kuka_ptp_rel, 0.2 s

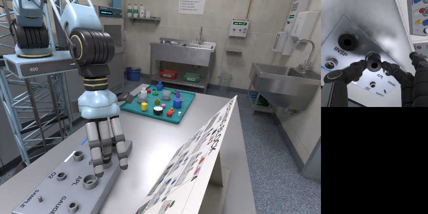R joints 10 42 3 96 -10 33 23, 807 -116 95, 16 -8 -98, 91 -37 18, 33, tips 0 -30 175, 30 95 176, 0 27 177, -30 95 176. Torso joints 552. Base. Camera 1181 -348 439, -55 72 -43, 77 63 6

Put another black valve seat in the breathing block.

PTP_REL {A1 0.15, A2 0.37, A3 0.19, A4 -0.59, A5 0.17, A6 1.05, A7 -0.23}
GRIP(18.5)
